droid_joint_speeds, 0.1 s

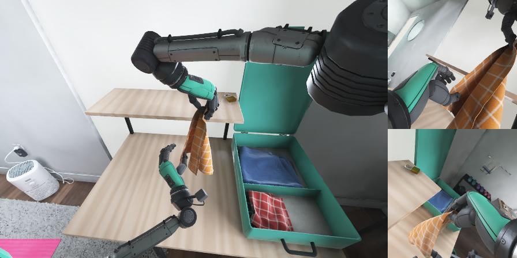R joints 115 -6 -106 69 86 -115 141, 491 23 430, 14 -10 -99, 26 -96 13, 0, tips 14 49 121, 22 55 126, 4 55 124, -12 50 122, -28 52 110. L joints 7 21 -52 99 88 80 -20, 472 109 262, 99 -11 -3, -11 -84 -53, 34, tips 15 -22 124, 21 -71 125, 4 -72 125, -12 -72 122, -28 -74 109. Torso joints 366. Base. Head 6 37. Camera 98 9 675, 77 8 -63, 11 -99 0

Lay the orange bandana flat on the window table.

[0.00, 0.00, 0.00, 0.00, 0.00, 0.00, 0.00, 1.00, 0.000, 0.000, 0.000, 0.000, 0.000, 0.000, 0.000, 0.000, 0.000, 0.000, 0.000, 0.000, 0.000, 0.000, 0.000, -0.14, 0.03, 0.07, 0.31, 0.23, -0.07, -0.30, 0.64, 0.000, 0.000, 0.000, 0.000, 0.000, 0.000, 0.000, 0.000, 0.000, 0.000, 0.000, 0.000, 0.000, 0.000, 0.000, 0.000, 0.000, 0.000, 0.00, 0.00, 0.00]
